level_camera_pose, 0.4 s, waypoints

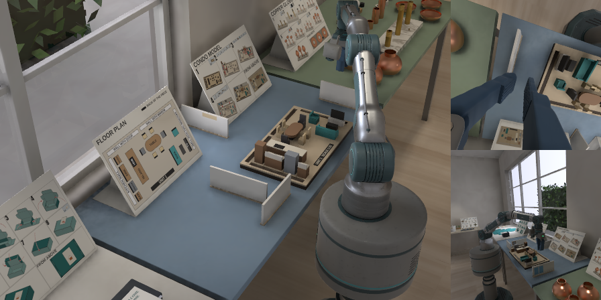R 459 1259 2326, 0 100 -1, -52 -1 -85, 19. Base. Camera 1463, 0 58 81, 100 1 0
R615815832500600499448499415019 B500500500

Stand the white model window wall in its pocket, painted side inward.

R624838839501600499447500415019
